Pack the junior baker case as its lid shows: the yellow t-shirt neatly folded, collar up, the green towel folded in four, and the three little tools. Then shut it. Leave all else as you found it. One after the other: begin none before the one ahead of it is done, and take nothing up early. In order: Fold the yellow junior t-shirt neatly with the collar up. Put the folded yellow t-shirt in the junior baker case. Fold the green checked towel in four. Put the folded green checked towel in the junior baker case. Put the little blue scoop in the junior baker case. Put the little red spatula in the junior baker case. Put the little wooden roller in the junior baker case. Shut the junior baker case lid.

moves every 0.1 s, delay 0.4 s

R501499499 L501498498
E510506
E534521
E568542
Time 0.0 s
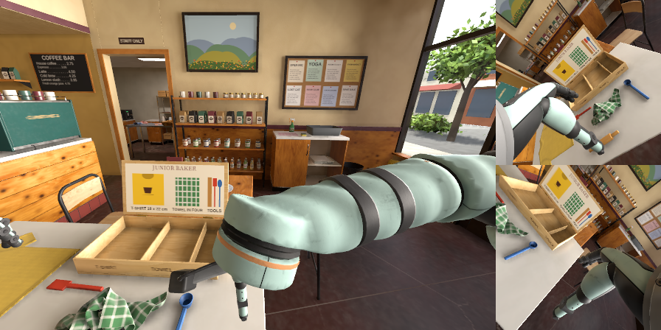C519 R499575309500600500490500600081t513490603i518589604m503590605e575524297 L410555296500600500509500400080t513510603i518411604m503411605e370546222 E495511

E599562
E620575
E626578
E615571
E588554
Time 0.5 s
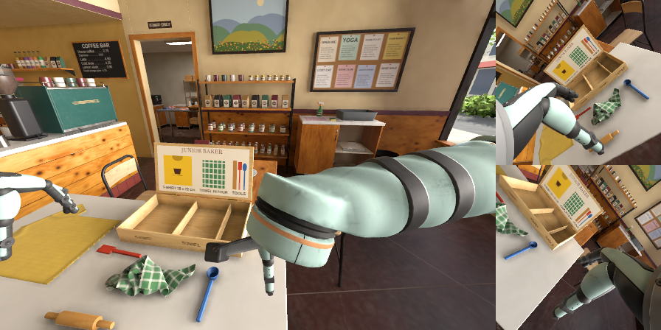C526 R514573309500600500508500600081t513490603i518589604m503590605e587521284 L424553311500600500492500400080t513510603i518411604m503411605e371543245 E506517

E552532
hold
hold
hold
hold
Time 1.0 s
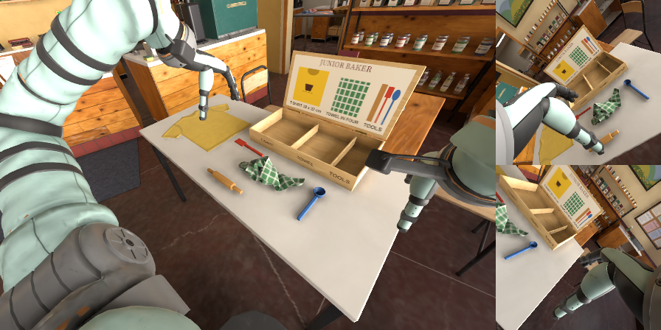C545 R559565290500600500563500578081t513490603i518589604m503590605e605514228 L486545342500600500437500422080t513510603i518411604m503411605e405536318 E540538

hold
R500498498
hold
B500503500
B501507500
B502511499
L498500501 B502516499
B502521499
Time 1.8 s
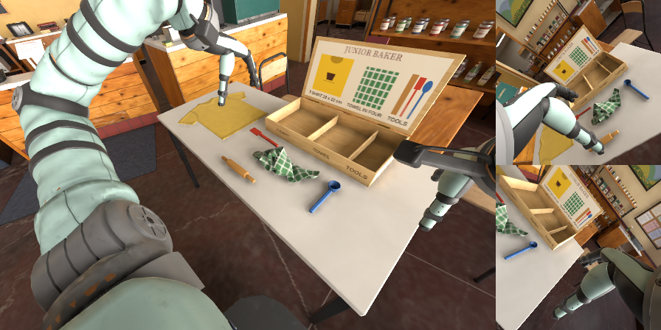C546 R562565287500600500567500575081t513490603i518589604m503590605e605513223 L492544343500600500433500426080t513510603i518411604m503411605e410535323 E543540

B503525498
B504530498
B505534498
B505538498
L499499500 B505541497
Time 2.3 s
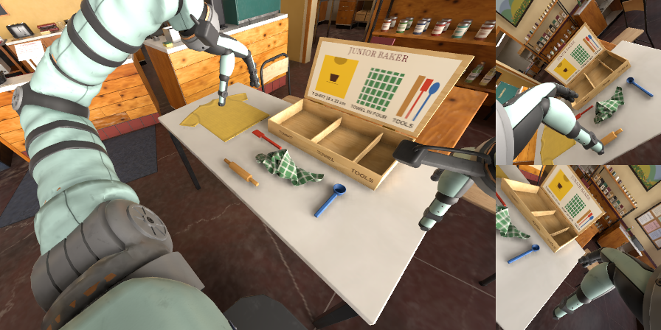C546 R562565287500600500567500575081t513490603i518589604m503590605e604513224 L491544343500600500433500426080t513510603i518411604m503411605e410535323 E543540

B506545497
B507549497
B507553497
B507556497
B507558496
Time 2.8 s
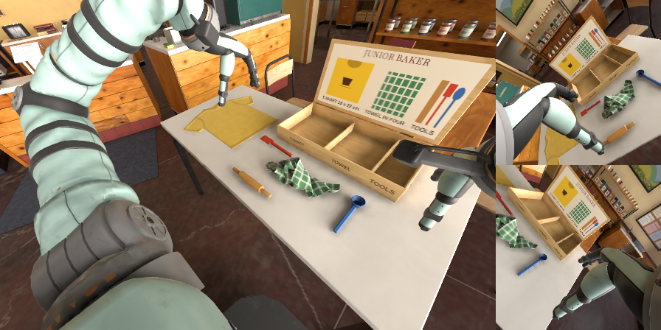C546 R562565287500600500567500575081t513490603i518589604m503590605e604513223 L492545343500600500433500426080t513510603i518411604m503411605e410535323 E543540

B508561496
B508564496
B508565496
B509567496
B509569496
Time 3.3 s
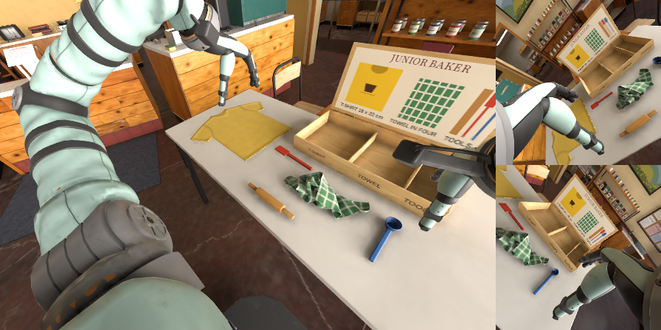C546 R562565287500600500567500575081t513490603i518589604m503590605e605513223 L492545343500600500433500426080t513510603i518411604m503411605e410535323 E543540

B509571495
B510572495
B510572496
B509572496
B509573495
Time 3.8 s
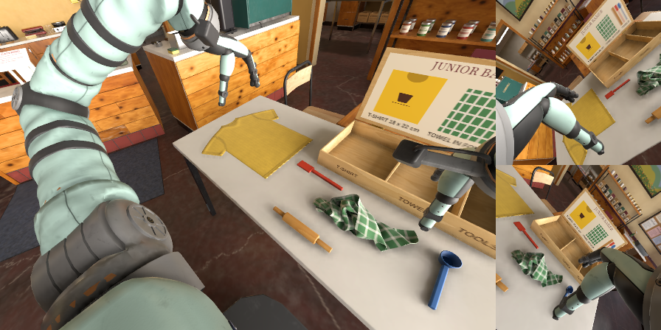C546 R562565287500600500567500575081t513490603i518589604m503590605e605513223 L492545343500600500433500426080t513510603i518411604m503411605e410535323 E543540

B510573495
B510572496
B509572496
B509571495
B509569495
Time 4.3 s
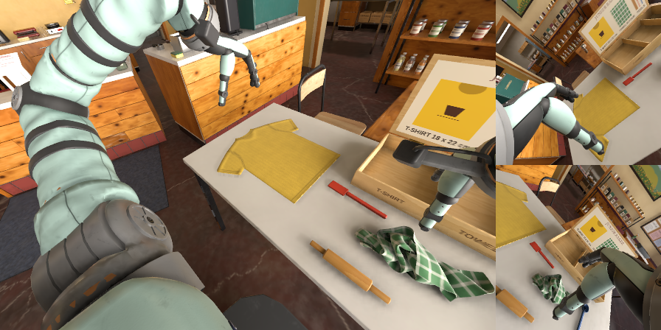C546 R562565287500600500567500575081t513490603i518589604m503590605e605513223 L492545343500600500433500426080t513510603i518411604m503411605e410535323 E543540

B509568496
B509566496
B508563496
B508561496
B508559496
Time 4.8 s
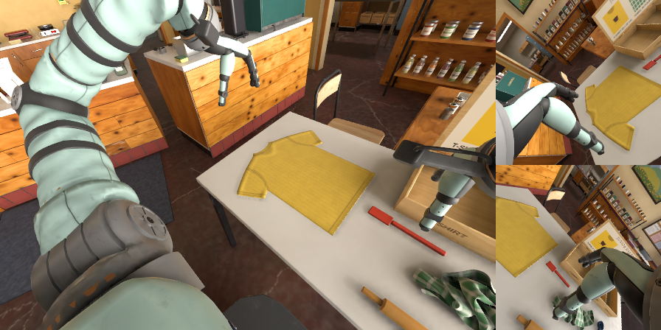C546 R562564287500600500567500575081t513490603i518589604m503590605e605513223 L492545343500600500433500426080t513510603i518411604m503411605e411535322 E543540

B507556497
B507553497
B507550497
B506546497
B505542497
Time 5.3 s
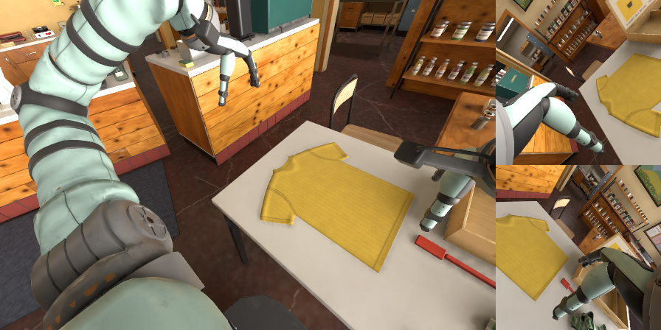C546 R562564287500600500567500575081t513490603i518589604m503590605e605513223 L492545343500600500433500426080t513510603i518411604m503411605e410535322 E543540

B505538497
B504534498
B504530498
B504526498
B503522499
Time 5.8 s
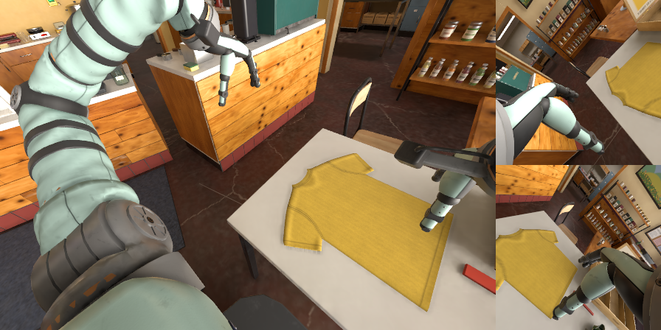C547 R562565287500600499567500575081t513490603i518589604m503590605e605513222 L492545343500600500433500426080t513510603i518411604m503411605e411534322 E543540

B502517499
B501512499
B501508500
hold
hold
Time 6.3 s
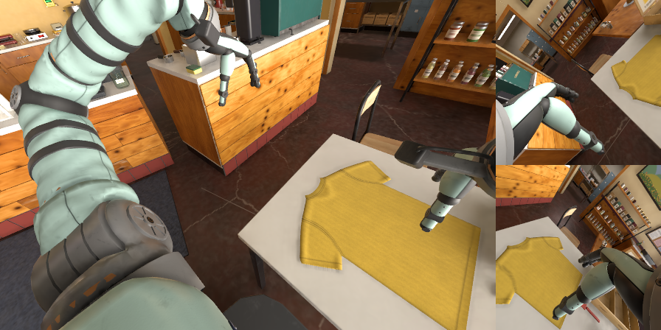C547 R562565287500600500567500575081t513490603i518589604m503590605e605513222 L492545343500600500433500426080t513510603i518411604m503411605e411534322 E543540

hold
hold
hold
E499500
E484502
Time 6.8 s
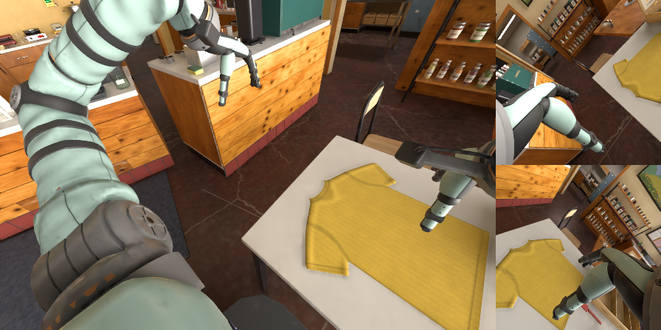C546 R562564287500600500567500575081t513490603i518589604m503590605e605513222 L492545343500600500433500426080t513510603i518411604m503411605e411534322 E543540

E456506
E422511
E395514
E381516
E385515
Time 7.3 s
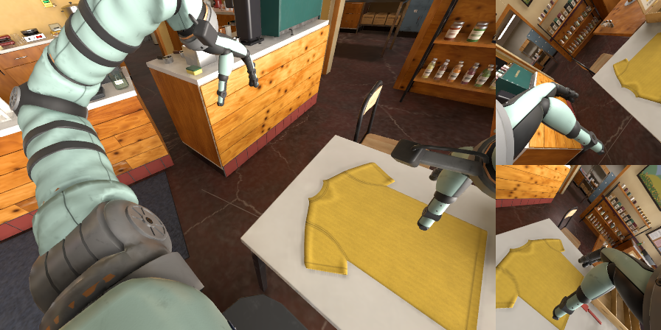C547 R561564288500600500565500576081t513490603i518589604m503590605e605513225 L490545343500600500434500425080t513510603i518411604m503411605e409535321 E542540

E407512
E441508
hold
hold
hold
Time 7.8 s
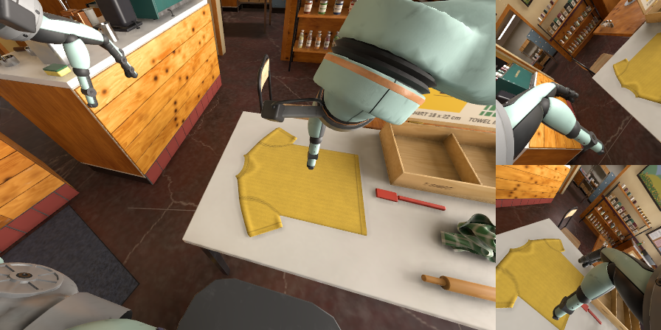C553 R523562310500600500519500598081t513490603i518589604m503590605e593511278 L434542322500600500481500402080t513510603i518411604m503411605e374533263 E512544

hold
hold
hold
hold
R501503499e500500499 L501503499e500501499
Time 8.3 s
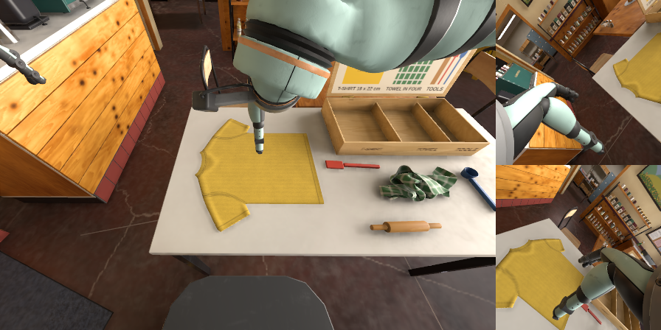C555 R506561313500600500498500600081t513490603i518589604m503590605e581510295 L416542307500600500501500400080t513510603i518411604m503411605e370532236 E500546

R501511500e499503499 L501511500e500509500
R502519501499500500500e499509501 L501519501499500500500e500520504
R501525501e499514503 L501524501e499528507
R501526501e498517505 L501525501e498531508
R501521499e498516505 L501521499e499528507
R501517498e499516504 L501517497e499525507
R501518498e499518505 L501518497e499526508
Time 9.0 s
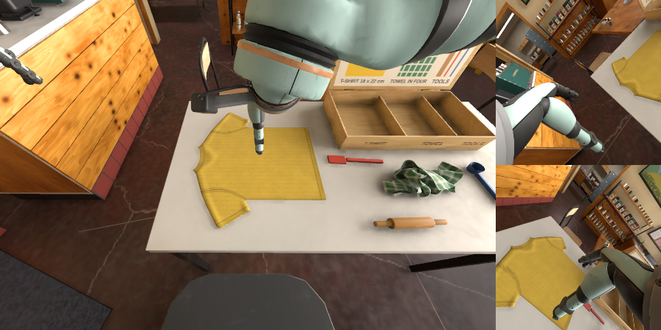C556 R506562311500600499498501600081t513490603i518589604m503590605e580505292 L416542304500600499501499400080t513510603i518411604m503411605e370530234 E500546

R501518498e499518506 L501518498e500526509
R501516498e499517505 L501516498e500525508
R501513498e499516503 L501513497e500523508
R501508497e500512501 L501508496e501519507
R501500497501500500500 L501500496501500500500e501507502
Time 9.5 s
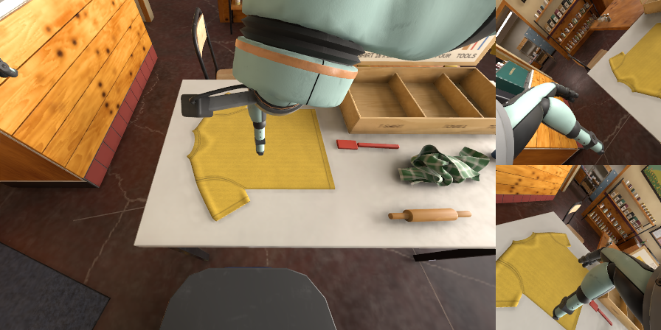C560 R506560303500600499498501600081t513490603i518589604m503590605e580499287 L416540296500600499501499400080t513510603i518411604m503411605e369532230 E500546

hold
hold
L501500498
hold
R501500500
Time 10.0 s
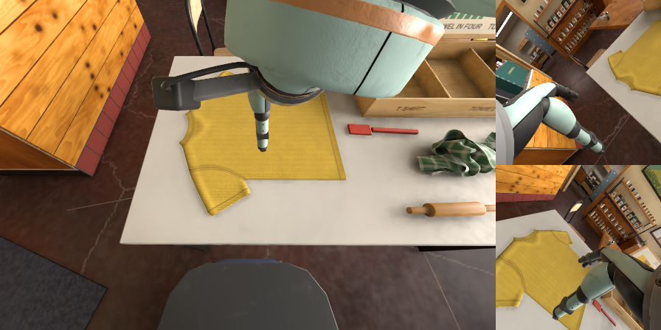C563 R506553295500600500498500600081t513490603i518589604m503590605e580494280 L416533288500600500501500400080t513510603i518411604m503411605e369531226 E500546

R501501498499501501500
R500502495496502502500
R499504492493502504500e502505503
R498506488489504506500e504506503
R497508484485506508500e505509505
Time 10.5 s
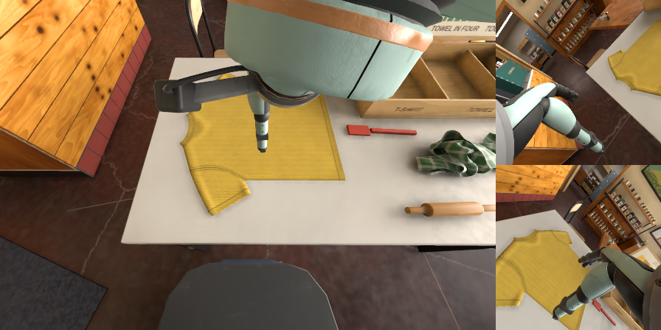C563 R506553295500600499498501600081t513490603i518589604m503590605e579494280 L416534289500600500501500400080t513510603i518411604m503411605e369531226 E500546

R495508481481508510500e505513507
R493507477477510512500e508514507
R491505473474512513500e509515507
R488499471470513515500e510519508
R485492469466514517500e513522508
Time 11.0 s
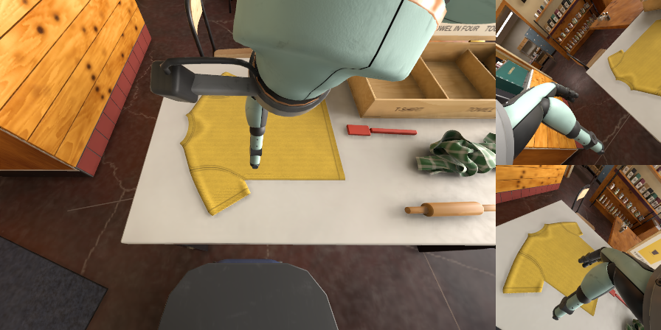C563 R504557289489597479506521598081t513490603i518589604m503590605e581497282 L416534289500600500501500400080t513510603i518411604m503411605e369531226 E500546

R482484469464514519500e515525508
R480474472462515522500e517526506
R480463479459517524500e520528504
R481454489456520524500e520528503
R485447502453523524500e520530501
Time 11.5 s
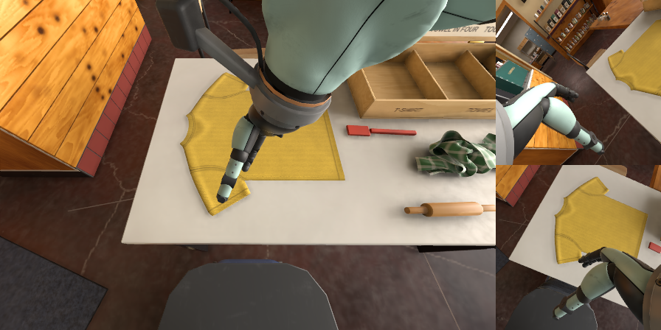C563 R496556272456566439514572568081t513490603i518589604m503590605e586505286 L416534289500600500501500400080t513510603i518411604m503411605e369531226 E500546

R490442518450525523500e521533500
R497443534447527522500e520533498
R506449550445529520500e522530494
R516459564443530517500e523532492
R525473573442530515500e521532491
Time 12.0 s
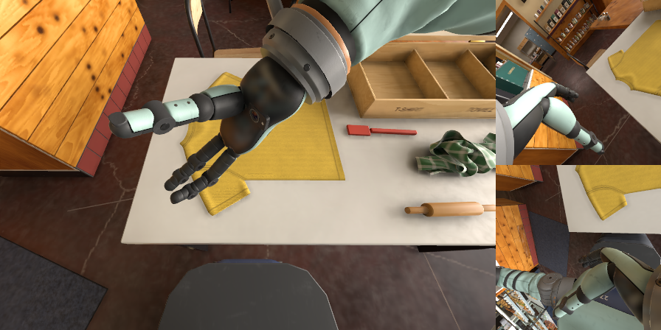C563 R484530266419485443487599492081t513490603i518589604m503590605e595518288 L416534289500600500501500400080t513510603i518411604m503411605e369531226 E500546

R533491578443530514500e520531489
R541510578446530511500
R547529571448530507500
R550545559449529503500e519524483
R551557543450526499500e516522483
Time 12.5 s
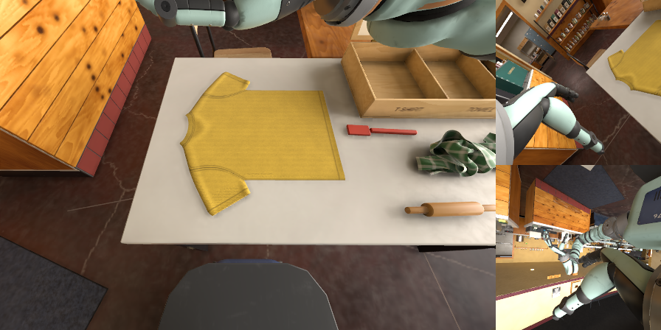C563 R491507302424446537438540432081t513490603i518589604m503590605e607533284 L416533289500600500501500400080t513510603i518411604m503411605e369531226 E500546

R550565526451522496500e516519482
R547567509453518494500e514515482
R543565493456514492500e513511482
R539559480458511492500e512508482
R535552471460507492500e510507484
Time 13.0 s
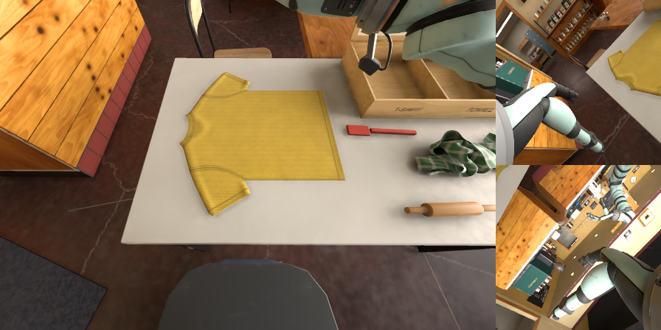C563 R517532337464513592408482466081t513490603i518589604m503590605e617545275 L416534289500600500501500400080t513510603i518411604m503411605e369531226 E500546

R530543465463504492500e508505486
R526535462467501492500e507504487
R523526461471499493500e507503488
R520519463475498494500e505503490
R517514466478497495500e504502492
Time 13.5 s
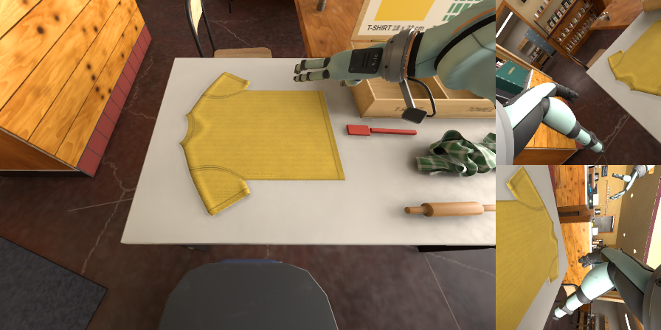C563 R539567328488580559401484502081t513490603i518589604m503590605e625551264 L416533289500600500501500400080t513510603i518411604m503411605e369531226 E500546

R514508470482497496500e503501493
R511505476485497497500e503502495
R509503482489497498500e501501497
R506501487493498499500e501501498
R503500492496499499500e500501500
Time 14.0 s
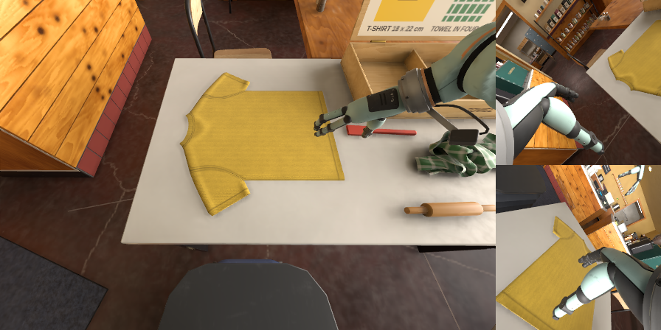C563 R551580307497599515400497504081t513490603i518589604m503590605e629552257 L416534289500600500501500400080t513510603i518411604m503411605e369531226 E500546

hold
hold
hold
hold
hold
